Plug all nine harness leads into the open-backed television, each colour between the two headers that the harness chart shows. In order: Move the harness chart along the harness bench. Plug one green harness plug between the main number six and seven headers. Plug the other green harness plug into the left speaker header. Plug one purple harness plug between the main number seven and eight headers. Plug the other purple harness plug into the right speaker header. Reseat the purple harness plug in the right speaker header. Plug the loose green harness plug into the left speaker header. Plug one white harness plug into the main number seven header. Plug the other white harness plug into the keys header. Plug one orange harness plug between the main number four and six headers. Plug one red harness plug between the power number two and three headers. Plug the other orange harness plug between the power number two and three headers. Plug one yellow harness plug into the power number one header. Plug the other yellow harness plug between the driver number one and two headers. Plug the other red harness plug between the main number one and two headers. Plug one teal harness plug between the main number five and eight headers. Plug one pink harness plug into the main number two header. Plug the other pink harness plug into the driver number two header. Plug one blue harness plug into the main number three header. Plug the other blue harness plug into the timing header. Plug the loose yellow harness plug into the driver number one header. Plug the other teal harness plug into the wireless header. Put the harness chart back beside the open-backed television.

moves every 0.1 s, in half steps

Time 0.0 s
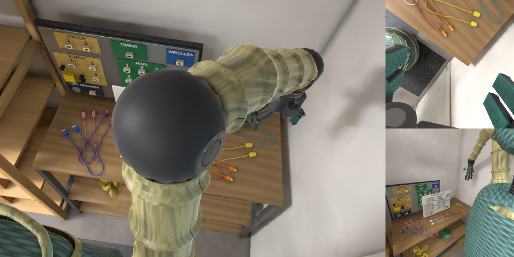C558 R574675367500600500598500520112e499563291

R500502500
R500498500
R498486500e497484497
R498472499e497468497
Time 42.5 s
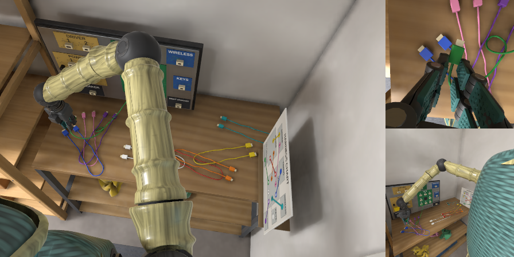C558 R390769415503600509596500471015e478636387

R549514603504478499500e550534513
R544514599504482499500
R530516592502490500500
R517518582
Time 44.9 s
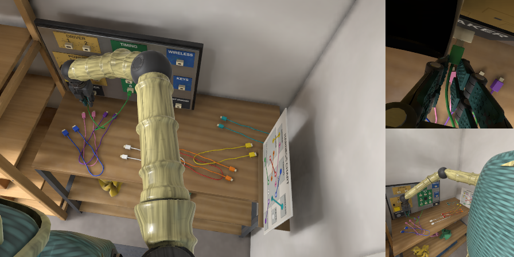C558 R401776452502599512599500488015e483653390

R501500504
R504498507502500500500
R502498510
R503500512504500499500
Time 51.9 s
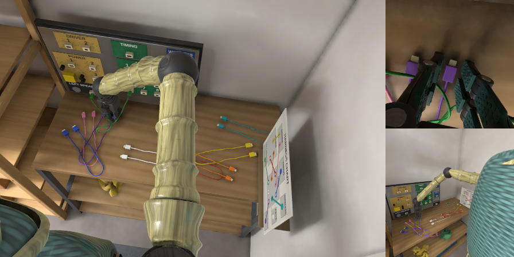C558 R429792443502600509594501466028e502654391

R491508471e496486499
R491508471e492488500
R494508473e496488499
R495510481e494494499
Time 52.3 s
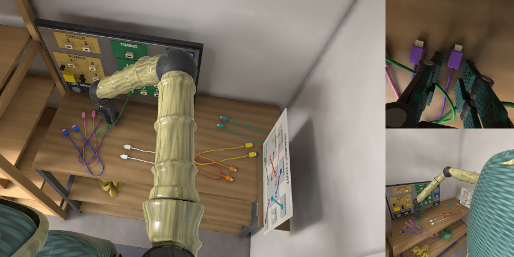C558 R428791439502600509594501466028e501651391

R500512490500500498490e494502501
R501512494500500498490
R501512494500498498490
R503512495499498496482
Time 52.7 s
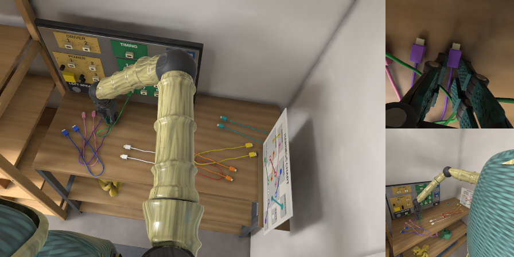C558 R427792438502600509594501466016e501651391

R503512495
hold
hold
hold
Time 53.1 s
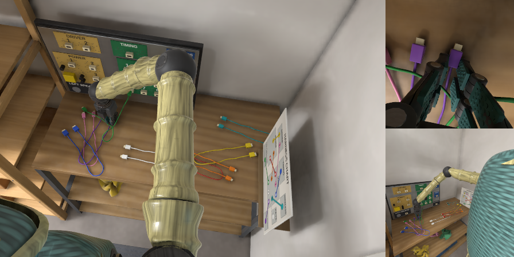C558 R427792438503600509594501466015e501651391

hold
hold
R503512497500498498500
hold
hold
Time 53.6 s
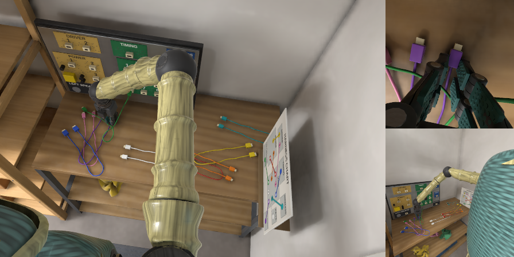C558 R427792438502600509594501466015e501652391

R503512495500500498510
R503512495500500498508
hold
R500510498
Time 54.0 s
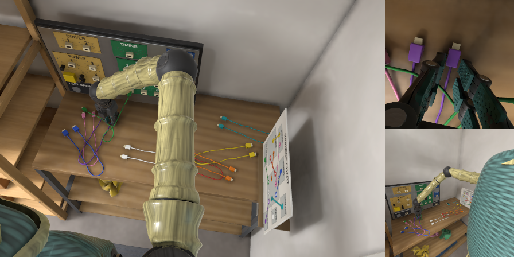C558 R428792438502600509594501466023e501651391

hold
R499510494
R497510488500498498477
R497512488
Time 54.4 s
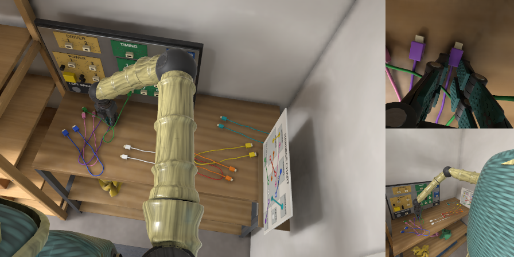C558 R427792437502600509594501466015e501651391

hold
hold
hold
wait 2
R499494494
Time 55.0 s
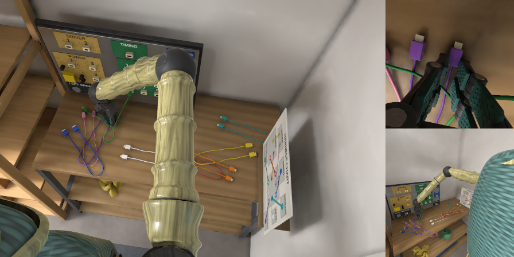C558 R427792437503600509594501466015e501651391

R498474492
R500444492e518454496
R503418487500498500500e529432491
R510410465500494500500e536420487
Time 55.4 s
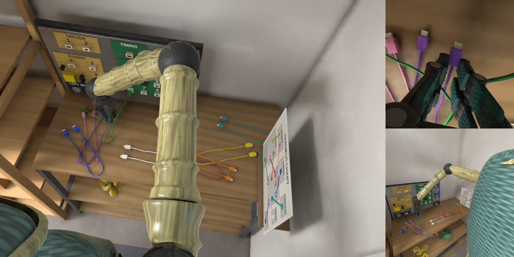C558 R427781435503600509594500467015e504642390

R517416442502492500500e541414482
R527432424501490498500e542414478
R540448417500490498500e545420475
R561462436500490498500e560438475
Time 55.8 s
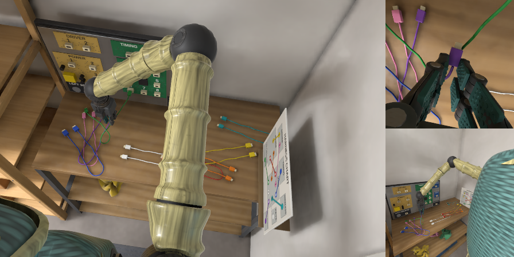C558 R433765420503599511597500474015e512624386

R582470466500490498500e580456475
R602476498500492500500e594468472
R614480520500492500500e601476468
R618480528500490498500e605482465
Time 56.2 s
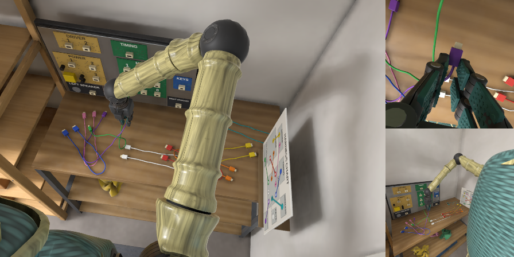C558 R454759418502599512598501481015e531617380

R614480530501490498500e598484462
R600486540501492498500e581494468
R580494551e560504477
R548504565501498498500e529514493
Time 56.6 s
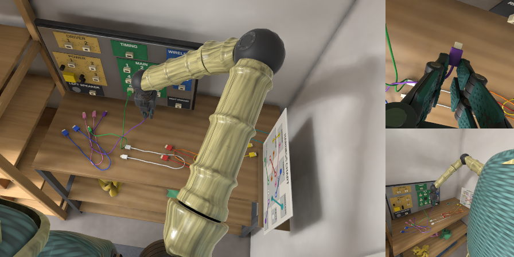C558 R476755427502599513599500486015e549617374

R523514573
R508522562
R504526542
R502518518
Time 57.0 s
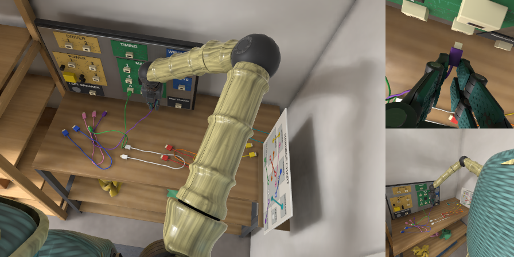C558 R479759440503599513599499487015e548623376

hold
R498502499
hold
hold
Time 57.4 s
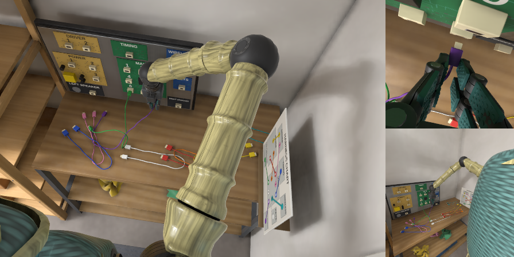C558 R479760440502599514599499487015e547623377

hold
hold
hold
hold
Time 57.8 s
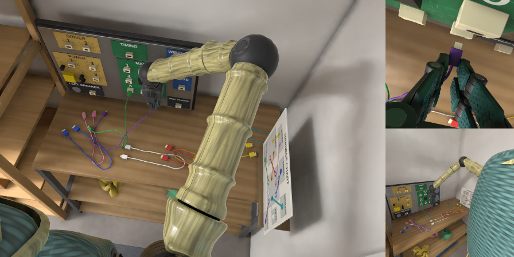C558 R479760440502599514599499487015e547623377

R500498502500500502500
R501496506
R500498508
R500504508
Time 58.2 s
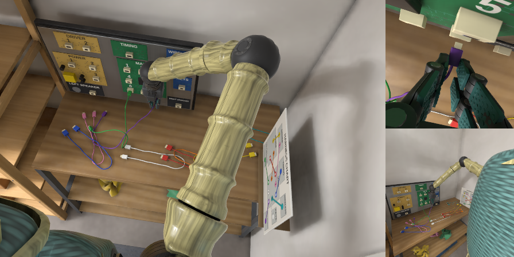C558 R479759442501599514599500487015e548623376

R499506506
R499506506
R501504504
R503502503
